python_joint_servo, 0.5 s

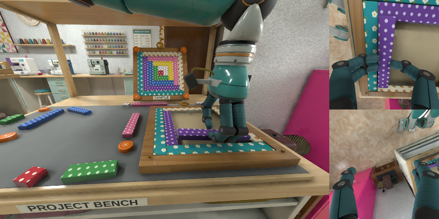R joints 97 126 -43 118 126 -109 -61, 294 -419 334, 0 0 -100, 0 100 0, 126, tips 0 -75 146, 12 74 147, -12 74 147. L joints 114 35 -88 101 -87 79 111, 426 -12 48, -1 6 -100, 93 36 1, 21, tips 0 21 130, 12 -18 131, -12 -18 131. Torso joints 408. Base. Head 18 22. Camera 188 28 194, 88 28 -37, 30 -95 0
right.servo_j([1.689, 2.193, -0.744, 2.058, 2.207, -1.898, -1.068])
right.gripper.move(0.126)
right.move_thumb(0.000, -0.075, 0.146)
right.move_index(0.012, 0.074, 0.147)
right.move_middle(-0.012, 0.074, 0.147)
left.servo_j([1.986, 0.612, -1.536, 1.768, -1.527, 1.386, 1.936])
left.gripper.move(0.021)
left.move_thumb(0.000, 0.021, 0.130)
left.move_index(0.012, -0.018, 0.131)
left.move_middle(-0.012, -0.018, 0.131)
torso.move(0.408)
base.move(0.000, 0.000, 0.000)
head.move(0.309, 0.384)

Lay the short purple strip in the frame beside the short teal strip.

right.servo_j([1.688, 2.194, -0.746, 2.057, 2.206, -1.897, -1.069])
left.servo_j([1.960, 0.625, -1.533, 1.786, -1.570, 1.334, 1.945])
left.gripper.move(0.006)
left.move_thumb(0.000, 0.015, 0.127)
left.move_index(0.012, -0.013, 0.128)
left.move_middle(-0.012, -0.013, 0.129)
